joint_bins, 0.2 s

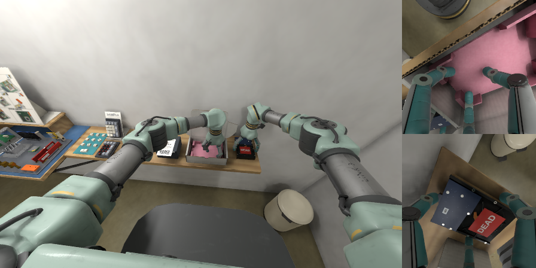R joints 80 18 -106 49 -108 82 6, 636 -199 27, 0 0 -100, -100 -2 0, 123, tips 0 -69 147, 61 35 147, -61 35 147. L joints 72 2 -89 58 104 -95 -4, 570 -23 34, 0 -4 -100, -2 100 -4, 59, tips 0 38 147, 32 -19 147, -33 -19 147. Torso joints 457. Base. Head 6 46. Camera 109 7 644, 69 7 -72, 10 -100 0

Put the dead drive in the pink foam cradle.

128 128 128 128 128 128 128 211 128 128 128 125 126 128 131 126 128 128 128 128 128 128 128 128 107 128 128 128 128 128 128 128 128 128 128 128 128 128 128 128
